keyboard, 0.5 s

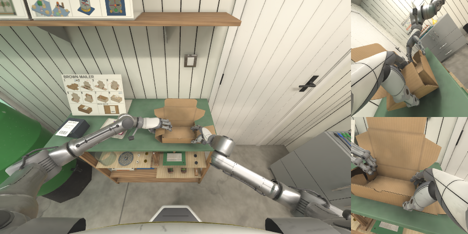R 108 644 401, -53 84 12, 8 -9 99, 71, tips 15 31 136, 25 118 131, 6 117 133, -13 122 127. L -78 618 437, 40 89 21, -90 42 -6, 85, tips 10 1 134, 25 -100 136, 6 -100 135, -11 -100 132. Base. Head 0 48. Camera 695, 0 74 67, 100 0 0

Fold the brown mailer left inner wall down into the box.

L> d14 r7 w3 k6 e3 l1 x1
